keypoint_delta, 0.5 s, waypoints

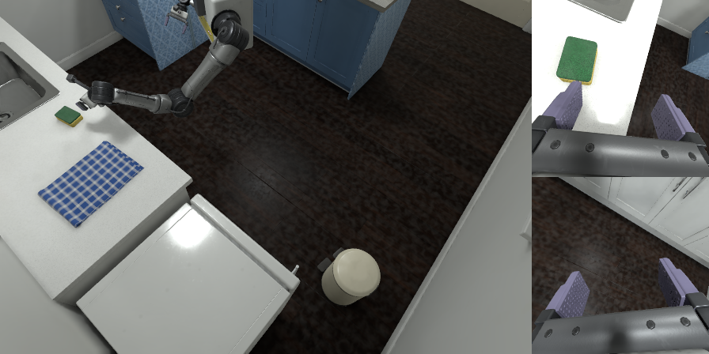R -493 1230 1701, -37 67 -65, -91 -39 13, 94. L -701 1029 949, -66 62 42, 49 -6 87, 94. Base. Camera 2051, 3 87 49, 100 -4 0

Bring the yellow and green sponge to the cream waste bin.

R500500500 L438482451494509490496495488 B500500500
